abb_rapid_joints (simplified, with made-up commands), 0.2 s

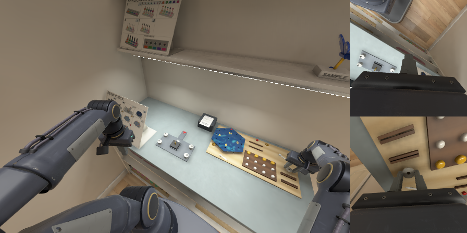R joints 0 59 -30 55 8 56 -7, 653 -350 36, 15 -3 -99, 19 98 0, 29. L joints 26 -33 -5 121 -20 82 -1, 167 376 254, 0 0 -100, -48 88 0, 0. Torso joints 535. Base. Head 32 41. Camera 44 44 697, 64 40 -65, 53 -85 0
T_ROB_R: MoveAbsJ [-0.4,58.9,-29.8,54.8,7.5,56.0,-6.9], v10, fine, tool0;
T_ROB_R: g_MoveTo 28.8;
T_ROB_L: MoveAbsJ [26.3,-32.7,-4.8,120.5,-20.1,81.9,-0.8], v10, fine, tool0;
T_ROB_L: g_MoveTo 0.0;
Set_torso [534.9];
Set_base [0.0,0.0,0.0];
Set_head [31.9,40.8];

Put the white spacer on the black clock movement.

T_ROB_R: MoveAbsJ [-4.5,55.7,-29.7,59.5,6.2,55.7,-7.2], v200, fine, tool0;
T_ROB_R: g_MoveTo 0.0;
